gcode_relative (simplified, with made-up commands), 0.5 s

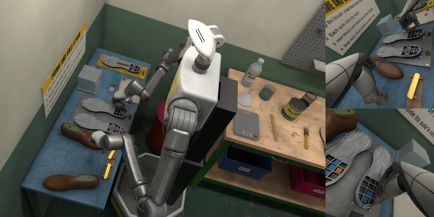R 370 -162 38, -21 -1 -98, 97 -12 -21, 0, tips 18 41 123, 19 64 124, 7 48 71, -11 45 64. L 393 173 103, -1 0 -100, -77 64 1, 45, tips 12 -9 132, 16 -93 134, 7 -47 80, -11 -43 71. Base. Camera 231 931 1439, -7 -64 -76, -95 -18 24

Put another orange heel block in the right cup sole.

T1 G91 G1 X-0.1 Y-0.8 Z-11.3 A0.1 B-4.7 C0.1 S0.0
